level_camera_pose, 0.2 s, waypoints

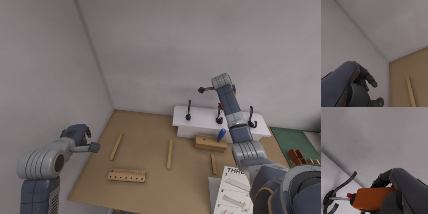R 377 533 574, 45 88 -13, 29 -1 96, 35, tips 1 20 123, 23 68 125, 5 72 125, -13 62 121, -28 67 109. L -293 491 293, -5 97 26, 20 26 -95, 13, tips 15 -27 124, 15 -67 126, 6 -43 74, -10 -41 66, -22 -39 60. Base. Camera 1707, 0 71 70, 100 0 0
R594633393545588487529499596035t500500500i500500500m500500500r500500500l500500500 L427623323495597526520526405013t500500500i500500500m500500500r500500500l500500500 B500500500

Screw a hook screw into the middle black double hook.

R594633393545588487529499596020t511538488i498479492m500487496r500503501l501500500 L427623323495597526520526405014
